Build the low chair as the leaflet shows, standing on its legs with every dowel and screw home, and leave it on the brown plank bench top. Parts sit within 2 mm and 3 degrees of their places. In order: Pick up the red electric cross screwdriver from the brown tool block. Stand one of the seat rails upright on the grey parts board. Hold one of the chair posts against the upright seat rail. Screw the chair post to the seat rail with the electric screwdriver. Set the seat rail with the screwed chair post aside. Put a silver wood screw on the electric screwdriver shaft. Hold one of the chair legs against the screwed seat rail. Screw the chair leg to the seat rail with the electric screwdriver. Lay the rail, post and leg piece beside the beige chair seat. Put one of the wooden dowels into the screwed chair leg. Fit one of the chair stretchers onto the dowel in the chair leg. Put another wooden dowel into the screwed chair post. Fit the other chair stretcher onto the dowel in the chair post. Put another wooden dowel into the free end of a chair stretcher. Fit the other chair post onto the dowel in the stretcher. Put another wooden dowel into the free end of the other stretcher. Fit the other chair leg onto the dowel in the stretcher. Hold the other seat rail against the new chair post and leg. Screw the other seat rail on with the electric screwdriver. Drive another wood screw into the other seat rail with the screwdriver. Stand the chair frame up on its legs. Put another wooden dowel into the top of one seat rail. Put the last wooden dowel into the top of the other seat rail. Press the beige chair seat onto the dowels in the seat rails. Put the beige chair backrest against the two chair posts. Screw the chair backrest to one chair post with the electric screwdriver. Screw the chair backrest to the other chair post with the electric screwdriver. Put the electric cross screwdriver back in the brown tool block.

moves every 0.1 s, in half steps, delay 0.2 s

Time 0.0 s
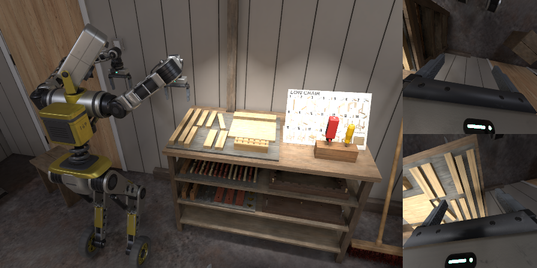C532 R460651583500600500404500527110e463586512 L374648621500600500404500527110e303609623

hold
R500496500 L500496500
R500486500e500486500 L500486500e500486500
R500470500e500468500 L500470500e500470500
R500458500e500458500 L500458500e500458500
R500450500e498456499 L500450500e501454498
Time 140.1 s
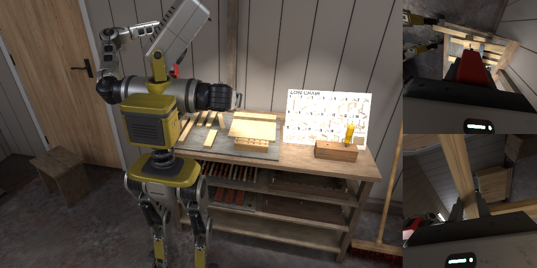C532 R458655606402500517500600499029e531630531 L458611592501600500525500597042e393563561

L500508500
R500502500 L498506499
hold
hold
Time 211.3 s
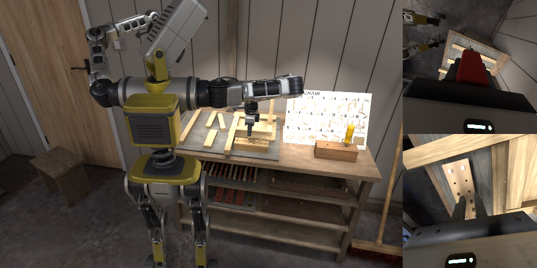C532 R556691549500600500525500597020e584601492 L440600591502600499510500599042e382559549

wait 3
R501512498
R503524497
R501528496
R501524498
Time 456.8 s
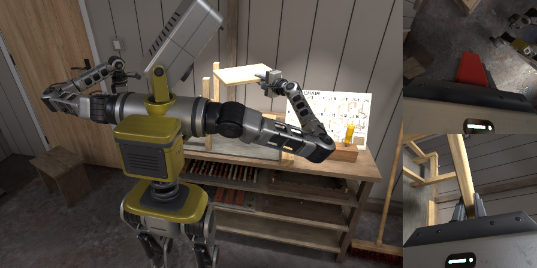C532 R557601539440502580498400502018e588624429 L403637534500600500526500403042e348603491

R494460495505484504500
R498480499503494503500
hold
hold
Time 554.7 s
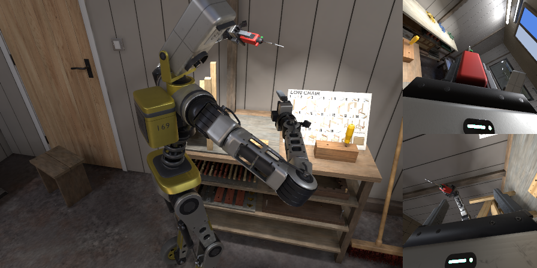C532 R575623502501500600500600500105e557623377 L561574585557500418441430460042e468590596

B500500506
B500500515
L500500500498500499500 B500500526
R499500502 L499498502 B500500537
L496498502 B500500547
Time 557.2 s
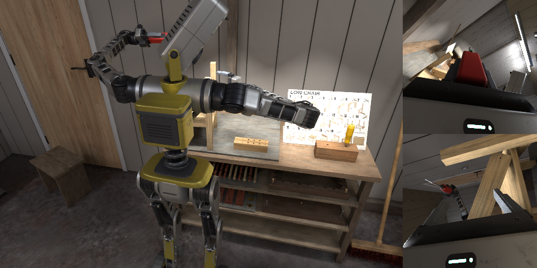C532 R516623569428500569500600500105e595623471 L445574615599499485489430430042e374590555

hold
R500500500
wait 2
R504504498496494502500 L501516498
R504510498491486505500 L501538498
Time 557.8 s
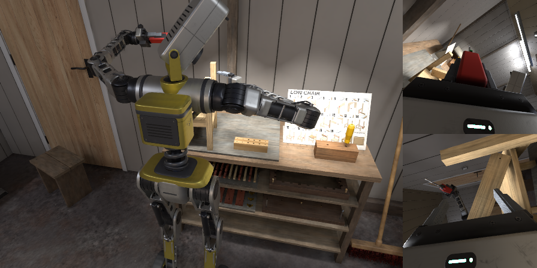C532 R516623569428500569500600500105e595623471 L445574615599499485489430430042e374590555

R496524512481472510500 L503568500
R485534524473460514492 L503592500
R483534527471462513500 L502608501
R485528521474468510489 L501612498
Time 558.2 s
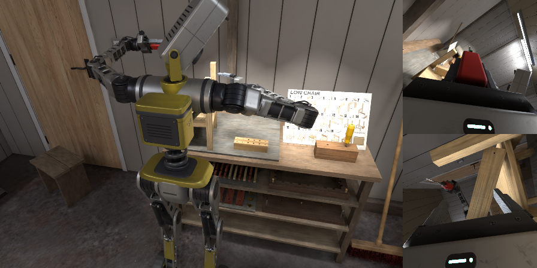C532 R515628572415503553494599486097e593625478 L446588615599499486489430430042e372596554

R488526518477472509500 L504610495500498500500e498530499
R488528518477474509500 L505600497e505528504
R481532523473470511500 L503574500
R474534525470468512500 L501548498
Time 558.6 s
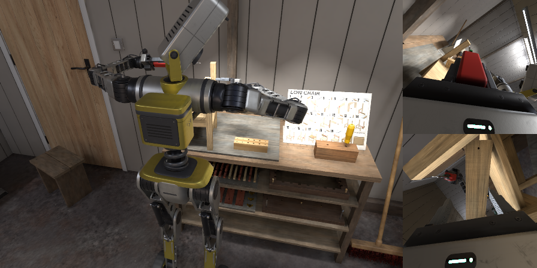C532 R512635576405503532492594466086e588627491 L446612615599499486490430430042e372604553

R472526519478478508500 L500522500
R476514511488490506500
R486504504
L501498498
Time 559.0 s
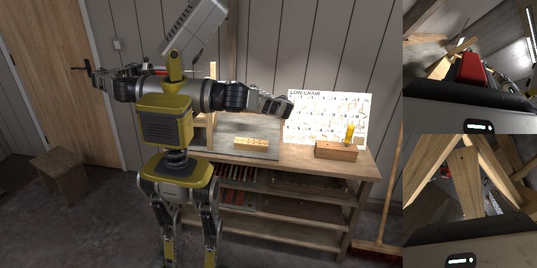C532 R506640581401500515493586449086e579630504 L447619615599499486490430430042e373606554

hold
hold
hold
R487500503
R472498503
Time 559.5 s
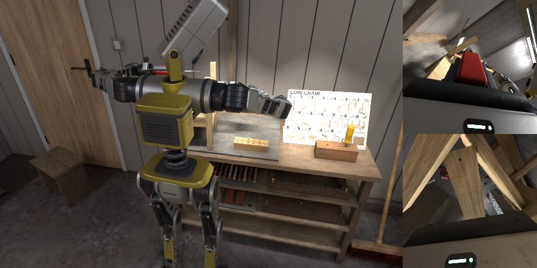C532 R506640581401500515492586449086e579630504 L447619615599499486490430430042e373606554

R458496504
R452496505498498499500
R454498506
R462498505500500500500
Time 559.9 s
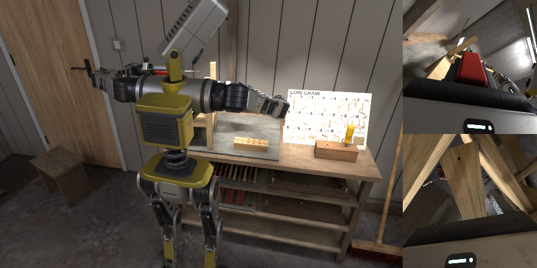C532 R497640582401500514493586449086e576630507 L447619615599499486490430430042e373606554

R478496505503500500500
R490494510506500499500
R497488516511502499500
R501482521517500498500
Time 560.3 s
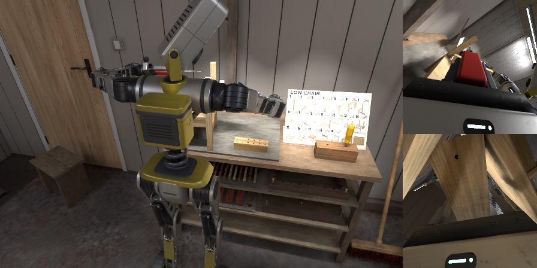C532 R492639584401500514493586450086e573631510 L447619615599499486490430430042e373606554

R504480527521500496500
R504476529523500498500
R503472528523500498500
R503472525521500496500
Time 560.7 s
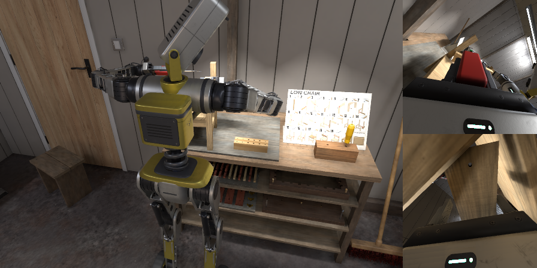C532 R492635589401500514495593464086e571629514 L447619615599499486490430430042e373606554

R504472524521500496500
R504470524523500498497
R502468523521502496497
R502470520518500497494
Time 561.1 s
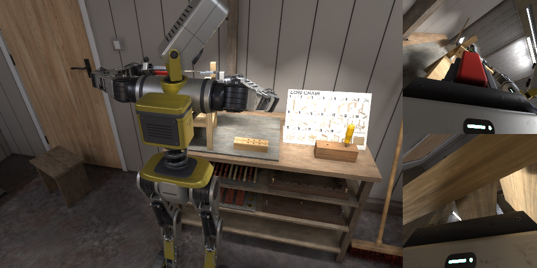C532 R493628595401500514497598479084e568626518 L447619615599499486490430430042e373606554

R502472517517500498500
R501474514517500498496
R501474511514500499500
R500478510511500499500
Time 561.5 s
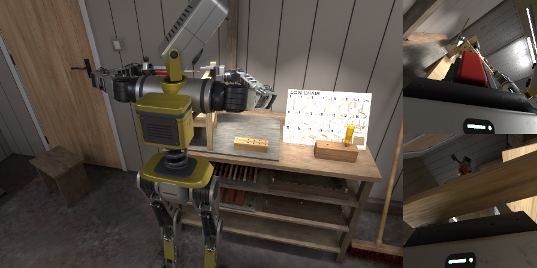C532 R493622598401500514499600493074e565623521 L447619615599499486490430430042e373606554

R497484507508500499500
R496490505506500499500
hold
R500498500501500498497
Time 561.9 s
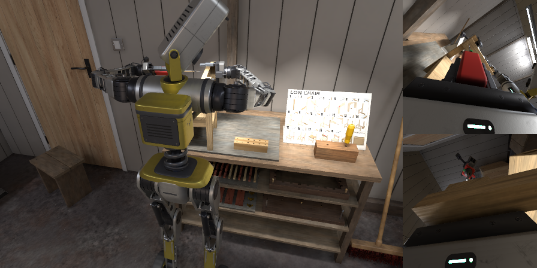C532 R493618600401500514500600499074e564622522 L447619615599499486490430430042e373606554

R500498500500500500460
R500500500500500500460
R500500500500500500490
R500500500500500500490
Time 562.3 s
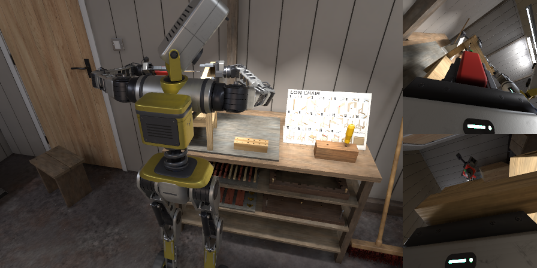C532 R493618600401500514500600500060e564621523 L447619615599499486490430430042e373606554

R500500500500500500490
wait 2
R500502500 L507496498
R500504500497500500500 L515496497
L521496496
L518496497
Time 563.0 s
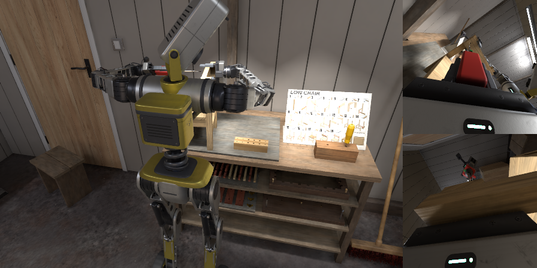C532 R493619600401500514500600499060e564622523 L448619615599499487490430430042e373606554

L511496499
hold
hold
hold
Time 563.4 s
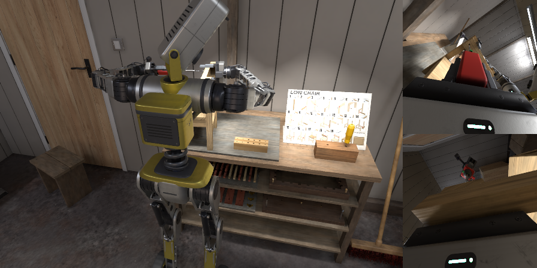C532 R493619600401500514500600499060e564622523 L451618614599499487490430430042e374606554

hold
L505498497500498497500
L511498496
L514498499500498500500
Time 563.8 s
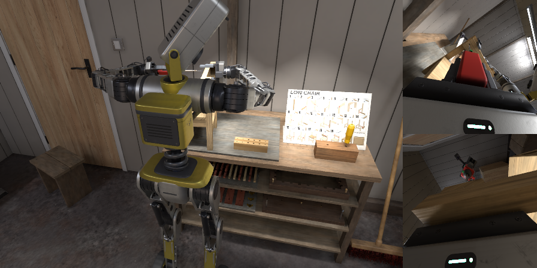C532 R493619600401500514500600499060e564622523 L451618614599498487490430430042e373606554

L514498499
L515498497
L515500497
L515500497
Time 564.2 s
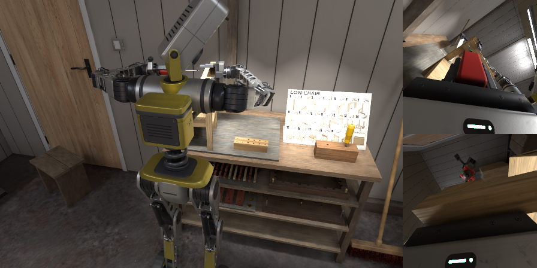C532 R493619600401500514500600499060e564622523 L455618613599499488490430430042e374607554

L518500497
L518500497
L518500497
L515498497
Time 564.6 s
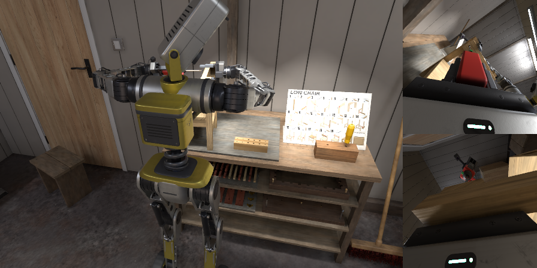C532 R493619600401500514500600499060e564622523 L458619613599499488490430430042e375607555

L514498499
R496500499 L513498497
R493500499 L515498497
hold
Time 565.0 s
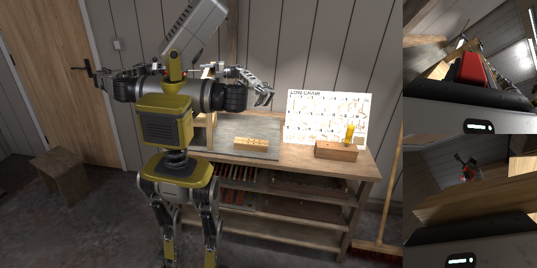C532 R493619600401500514500600499060e564622523 L460619613599499488491430430042e375607555

hold
hold
R488500498
R486500499 L514498496
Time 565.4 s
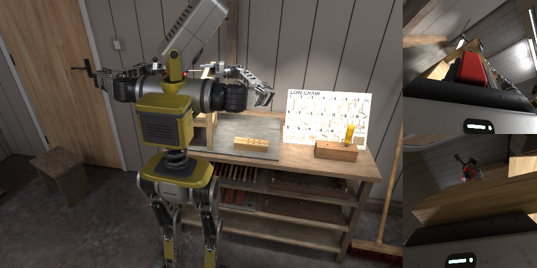C532 R493619600401500514500600499060e564622522 L461619613599499488491429430042e375607555

R484500500 L517498495
R482500500 L519498495
R480500499 L521498494
L523498493
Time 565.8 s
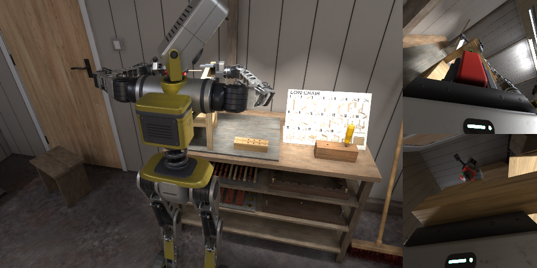C532 R493619601401500515500600499060e564622522 L461619613599499489491429430042e375607555

R478500498 L523498493
hold
L523498493
hold
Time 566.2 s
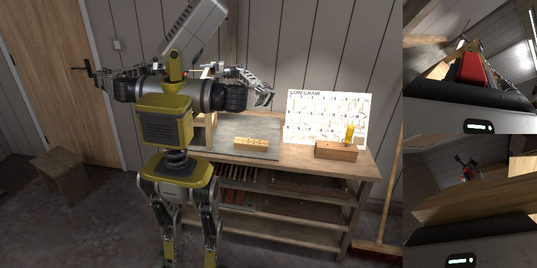C532 R493619601401500516500600499060e564622522 L461619613599499489491429430042e375607555

L523498493
hold
L523498493
L523498493
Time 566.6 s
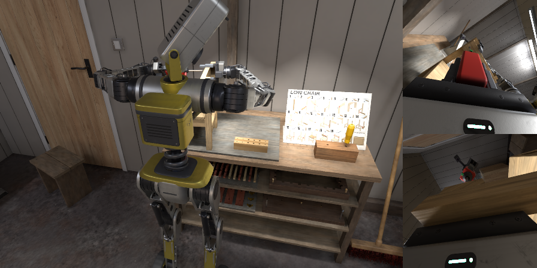C532 R493619601401500516500600499060e564622522 L462619613599499489491429430042e376607555

L523498493
hold
R480500496 L523498493
hold
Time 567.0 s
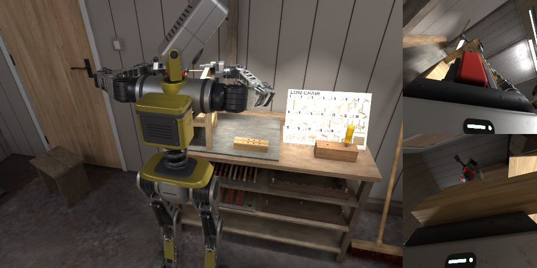C532 R493619601401500516500600499060e564622522 L462619613599499489491429430042e376607555

L523498493
L523498493
L523498493
L523498493
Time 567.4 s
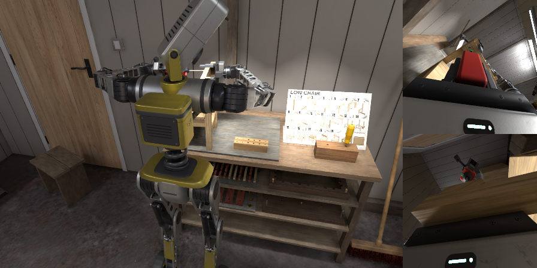C532 R493619601401500516500600499060e564622522 L462619613599499489491429430042e376607556

L523498493
L523498493
hold
hold
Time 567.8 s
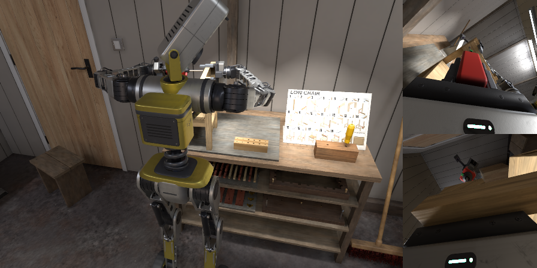C532 R493619601401500516500600499060e564622522 L462619613599499489491429430042e376607556

L526498493
L530498491
L530498491
L528498491
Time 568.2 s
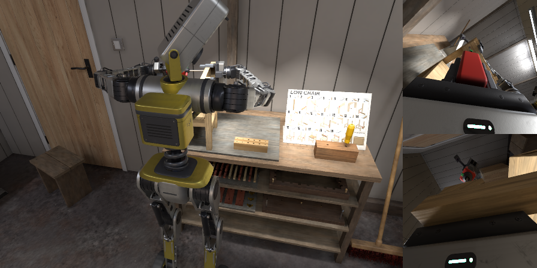C532 R493619601401500516500600499060e565622522 L463619613599499489491429430042e376607556

L528498491
hold
L528498491
hold
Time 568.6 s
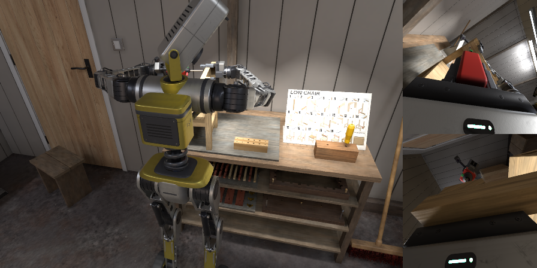C532 R493619601401500517500600499060e565622522 L464619613599499489491429430042e376608556

L528498491
L528498491
L528498491
L528498491
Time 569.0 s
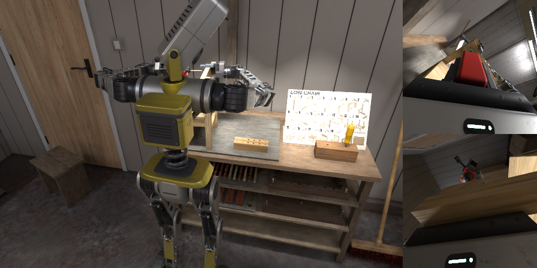C532 R493619601401500517500600499060e565622522 L464619613599499489491429430042e376608556

L528498491
L528498491
L528498491
L528498491
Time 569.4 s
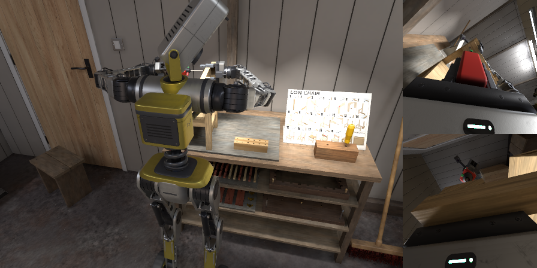C532 R493619601401500517500600499060e565622522 L464619613599499489491429430042e376608556

L528498491
L529498490
hold
L528498491
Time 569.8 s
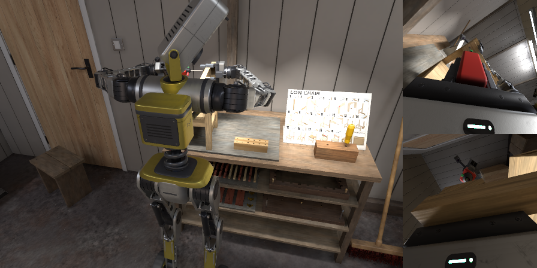C532 R493619601401500517500600499060e565622522 L464619613599499489491429430042e376608556

L528498491
hold
L529498490
L530498491
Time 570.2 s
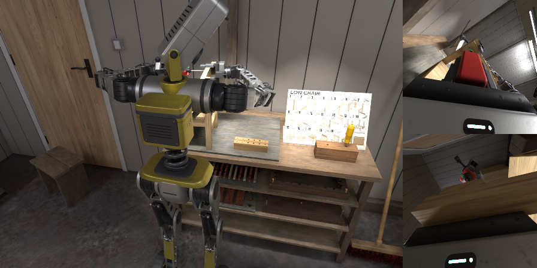C532 R493619601401500517500600499060e565622522 L465619613599499489491429430042e376608556

hold
hold
hold
L529498490
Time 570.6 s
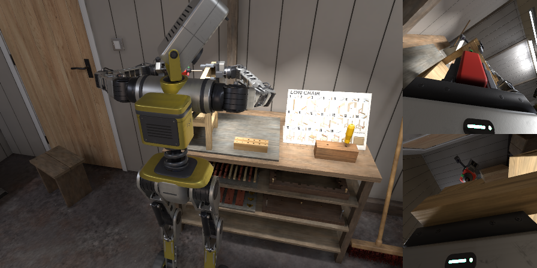C532 R493619601401500517500600499060e565622522 L465619613599499489491429431042e377608556

L530498491
hold
R474500494
L530498491
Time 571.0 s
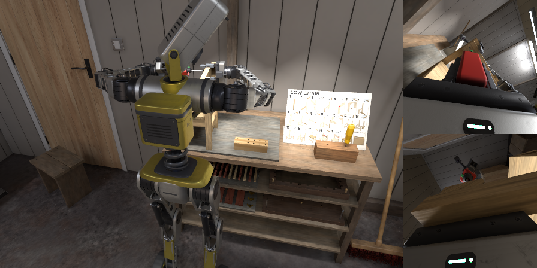C532 R493619601401500517500600499060e565622522 L465619613599499489491429431042e377608556

hold
hold
L530498491
L532498490
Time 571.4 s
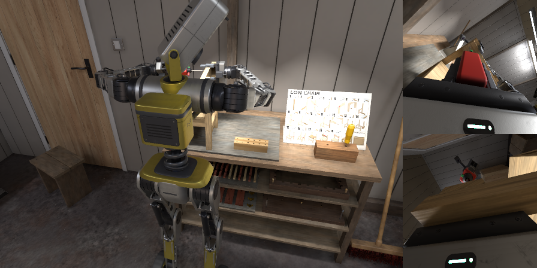C532 R494619601402500517500600499060e565622522 L466619613599499489491428431042e377608556

R471500494 L534498489
R469500493 L537498489
R467500493
hold
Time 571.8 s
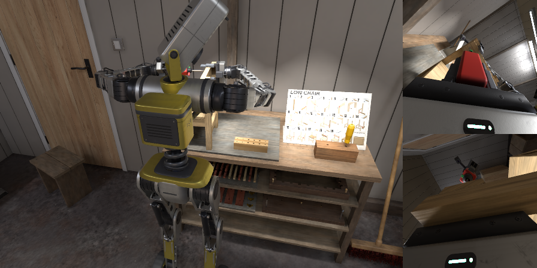C532 R494619602402500518500600499060e565622522 L466619613599499489492428431042e377608556

L534498489
hold
hold
hold
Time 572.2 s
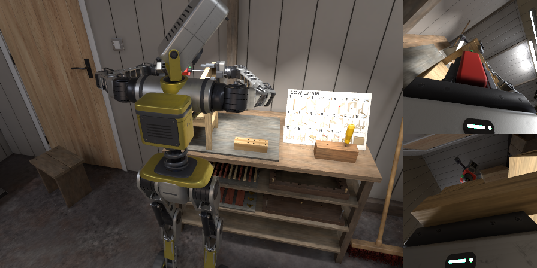C532 R494619602402500518500600499060e565622522 L467619613599499489491428431042e377608556

hold
R462500493 L536498488
R459500493 L539498488
L539498488
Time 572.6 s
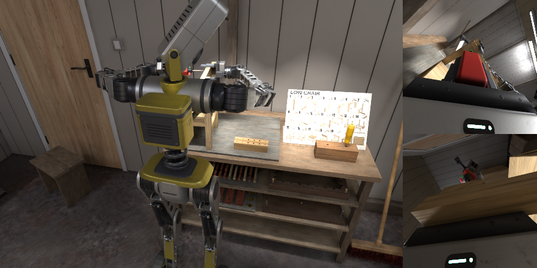C532 R494619602402500518500600499060e565622522 L467619613599499489492428431042e377608556

hold
L539498488
hold
hold
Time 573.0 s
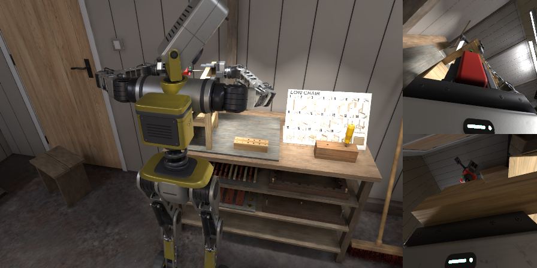C532 R494619602402500518500600499060e565622522 L467619613599499490492428431042e377608556

hold
hold
R454500493 L539498488
R448500494 L540498489
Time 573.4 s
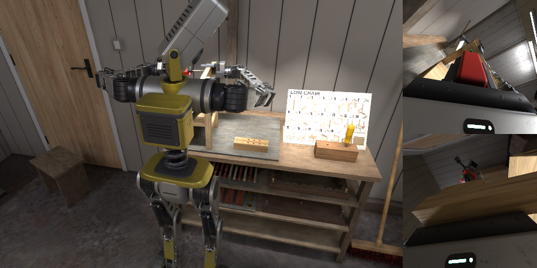C532 R494619602402500517500600499060e565622522 L467619613599499489492428431042e377608557

L541498487
hold
hold
hold
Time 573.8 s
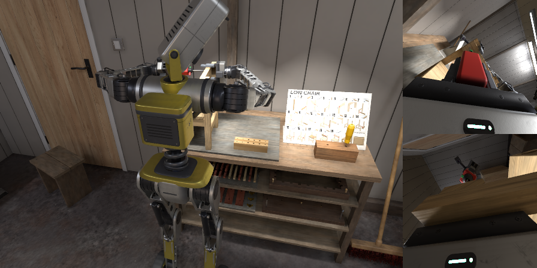C532 R494619602402500519500600499060e565622522 L467619613599499490492428431042e377608557

hold
R465500489 L523498488
R477500487 L508498491
R486500486 L501498493
R493500487 L495498493e500494500
L491498495e499490502
